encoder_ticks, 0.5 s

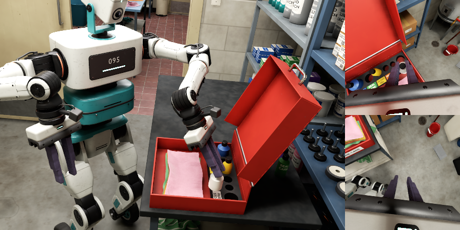R joints 107 73 -90 112 -84 94 27, 434 -351 177, 17 3 -98, 21 -98 1, 32. L joints 100 3 -103 64 -110 79 86, 664 46 140, 53 21 -82, 37 -93 0, 21. Torso joints 324. Base. Camera 1078 -620 780, -60 62 -51, 68 73 9
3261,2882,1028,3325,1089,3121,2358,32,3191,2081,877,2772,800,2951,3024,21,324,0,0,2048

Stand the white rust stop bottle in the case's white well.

3261,2882,1029,3325,1090,3121,2357,32,3143,2009,863,2546,796,2928,2976,15,324,0,0,2048
